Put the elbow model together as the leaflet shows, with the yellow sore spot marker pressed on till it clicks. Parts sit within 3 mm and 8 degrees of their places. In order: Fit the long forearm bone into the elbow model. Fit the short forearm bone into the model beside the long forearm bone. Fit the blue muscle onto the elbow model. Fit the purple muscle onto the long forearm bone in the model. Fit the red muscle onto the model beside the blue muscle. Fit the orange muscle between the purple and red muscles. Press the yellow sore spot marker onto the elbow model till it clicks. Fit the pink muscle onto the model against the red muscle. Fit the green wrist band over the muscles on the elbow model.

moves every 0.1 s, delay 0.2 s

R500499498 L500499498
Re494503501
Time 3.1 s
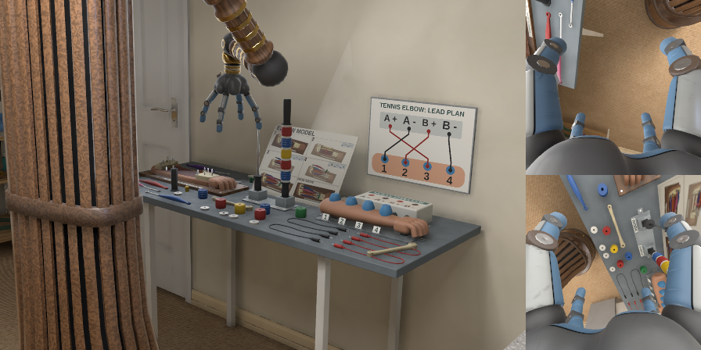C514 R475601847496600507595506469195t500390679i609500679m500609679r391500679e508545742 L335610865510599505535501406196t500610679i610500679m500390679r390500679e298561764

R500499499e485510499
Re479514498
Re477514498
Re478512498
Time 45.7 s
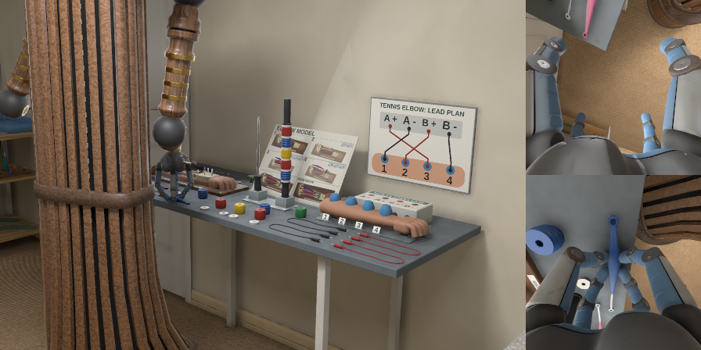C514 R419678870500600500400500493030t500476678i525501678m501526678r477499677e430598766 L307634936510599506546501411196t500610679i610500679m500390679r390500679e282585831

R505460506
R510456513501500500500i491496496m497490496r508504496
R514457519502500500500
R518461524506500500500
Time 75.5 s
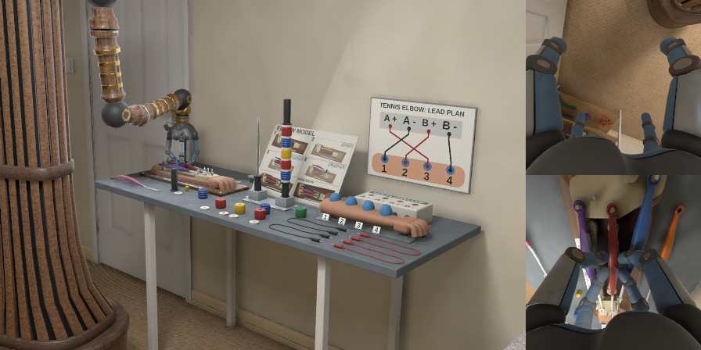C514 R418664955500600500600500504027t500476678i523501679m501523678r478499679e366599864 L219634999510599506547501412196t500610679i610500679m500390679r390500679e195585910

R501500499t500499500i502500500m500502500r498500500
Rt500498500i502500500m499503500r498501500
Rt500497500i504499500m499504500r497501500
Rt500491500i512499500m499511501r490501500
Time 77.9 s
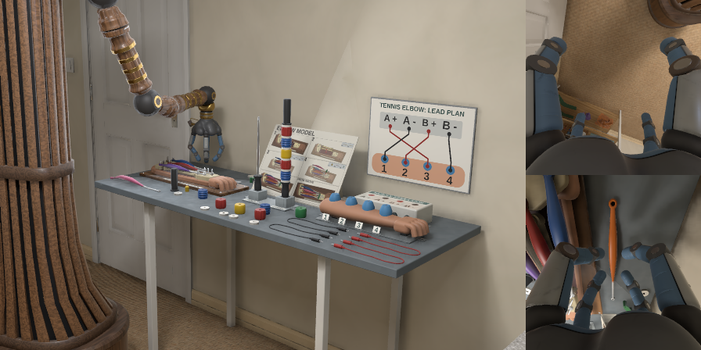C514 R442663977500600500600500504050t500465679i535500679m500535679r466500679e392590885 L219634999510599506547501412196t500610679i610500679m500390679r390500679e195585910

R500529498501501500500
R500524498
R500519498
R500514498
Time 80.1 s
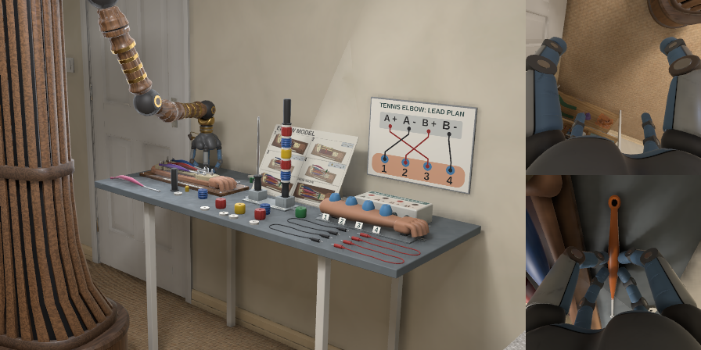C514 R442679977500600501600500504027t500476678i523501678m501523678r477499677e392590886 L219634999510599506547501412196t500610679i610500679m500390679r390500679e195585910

Ri491497496r509503496
Rm498489495
hold
R500497499
R500487499
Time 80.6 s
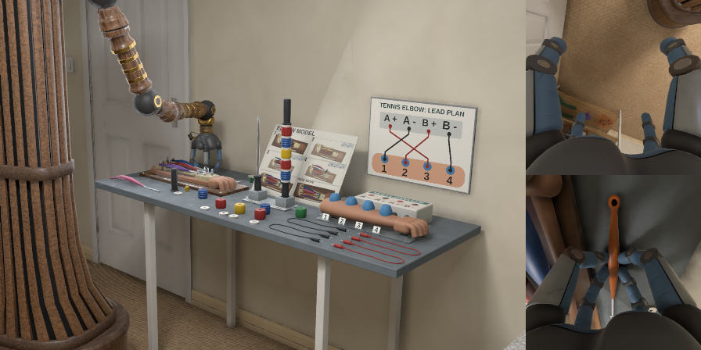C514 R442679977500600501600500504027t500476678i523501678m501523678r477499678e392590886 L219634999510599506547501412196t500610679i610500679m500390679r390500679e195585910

R499474498
R495463495
R489456491499499500500i491496496r508504496
R480457486
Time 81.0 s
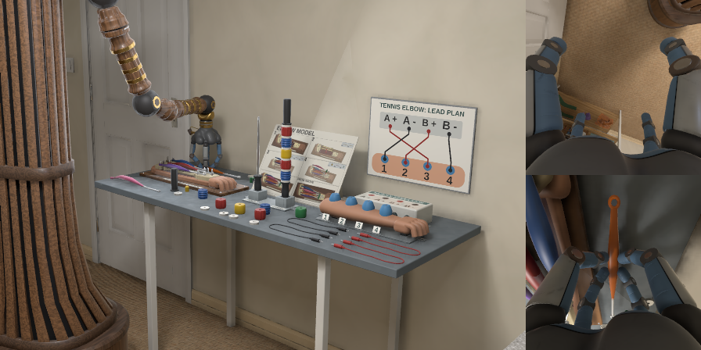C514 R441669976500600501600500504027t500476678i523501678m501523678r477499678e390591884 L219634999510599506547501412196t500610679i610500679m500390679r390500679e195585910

R471463480
R467472473
R465481467
R465494462499499501500
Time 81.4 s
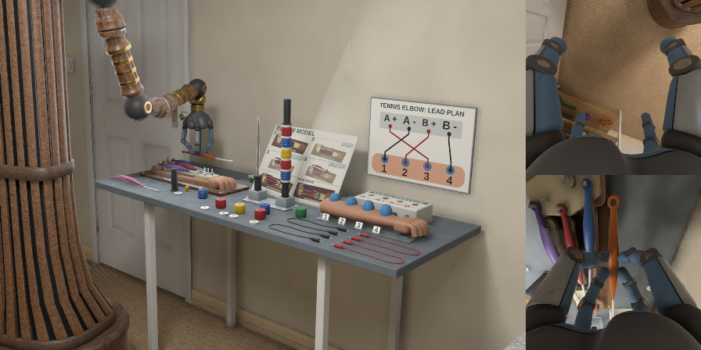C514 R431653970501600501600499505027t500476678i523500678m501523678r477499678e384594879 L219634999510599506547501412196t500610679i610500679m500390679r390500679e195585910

R467505461i491495495m497490495r508505496
R475516469
R484522480
R492515490
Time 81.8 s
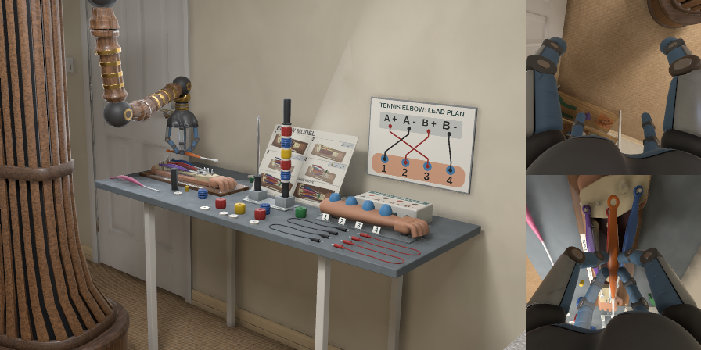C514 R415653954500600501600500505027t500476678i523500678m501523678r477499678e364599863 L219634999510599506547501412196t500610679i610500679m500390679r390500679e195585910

R498505496
hold
hold
R501503499i491494496m496490495r508506496
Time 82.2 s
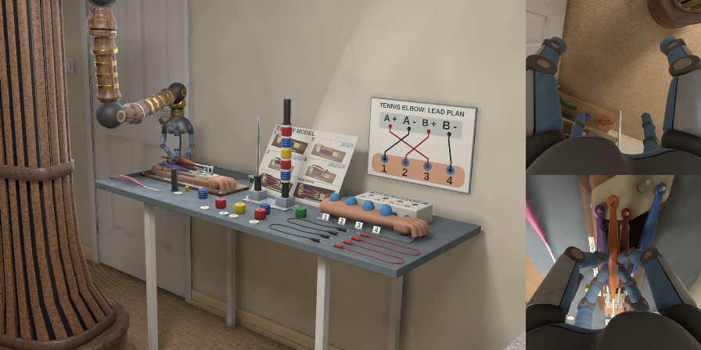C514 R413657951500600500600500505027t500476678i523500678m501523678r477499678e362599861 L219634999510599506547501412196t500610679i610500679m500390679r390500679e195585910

R501508499500499500500
R501511498
R500511498
R500506499
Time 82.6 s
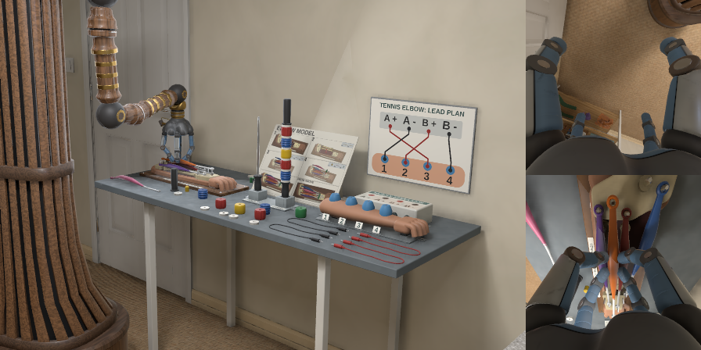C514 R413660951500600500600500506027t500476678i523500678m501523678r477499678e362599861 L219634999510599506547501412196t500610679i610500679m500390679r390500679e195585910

hold
hold
hold
R500504498501500501500
R500503498t500507496m495490496
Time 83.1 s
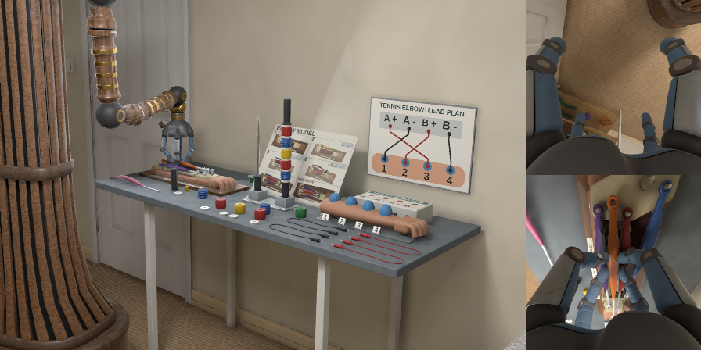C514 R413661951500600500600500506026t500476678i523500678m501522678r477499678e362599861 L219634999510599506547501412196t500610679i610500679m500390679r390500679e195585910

R500503498501500501500
R500503498501500502500
hold
hold
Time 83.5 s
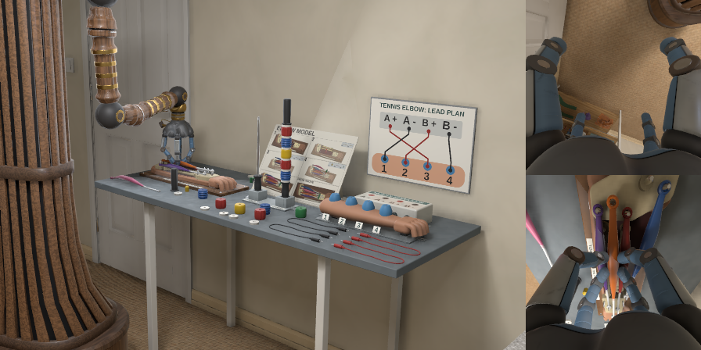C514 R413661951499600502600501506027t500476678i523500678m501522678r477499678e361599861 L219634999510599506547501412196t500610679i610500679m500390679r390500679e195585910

Rt500506497i493496497m496494497r506504497
Rt500502499i498498499m499498499r502502499
Rt500499500i501500500m500501500r499500500
Ri501500500m500501500r499500500
Rt500498500i502499500m500502500r498501500
